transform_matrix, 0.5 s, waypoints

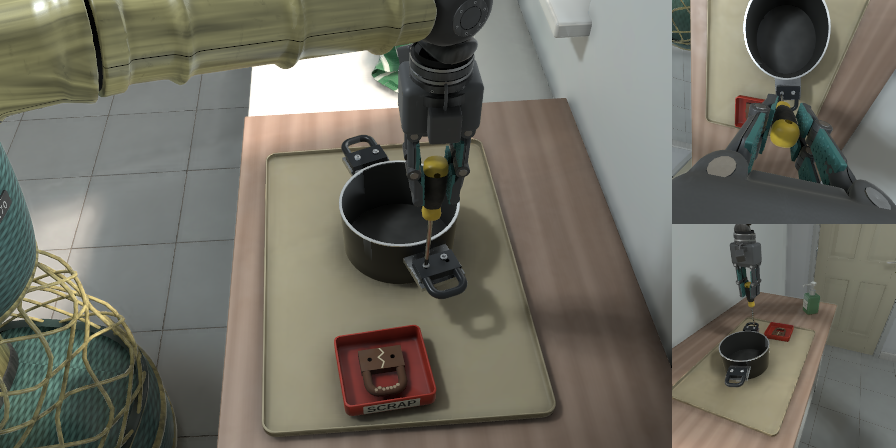R 839 -60 237, 0 0 -100, 98 19 0, 27. Camera 845 -688 836, -13 67 -73, 99 14 -5
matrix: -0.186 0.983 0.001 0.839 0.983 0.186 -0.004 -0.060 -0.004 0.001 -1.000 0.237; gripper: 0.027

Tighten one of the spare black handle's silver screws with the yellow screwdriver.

matrix: -0.905 0.425 0.007 0.834 0.425 0.905 -0.002 -0.057 -0.008 0.001 -1.000 0.240; gripper: 0.018
